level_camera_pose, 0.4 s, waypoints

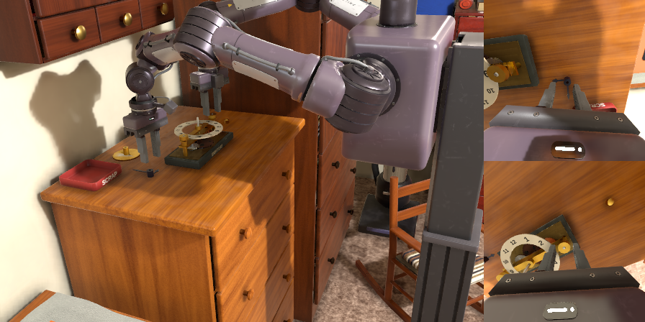R -111 475 1354, 0 100 0, 73 0 68, 34. L -262 514 1126, 0 100 0, -57 0 -82, 34. Base. Camera 574, -2 43 90, 100 4 0
R472619588500600500573500568034 L434629532500600500443500418034 B500500500

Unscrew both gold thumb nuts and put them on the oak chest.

R472621588500600500573500568034 L442618537500600500401500486034
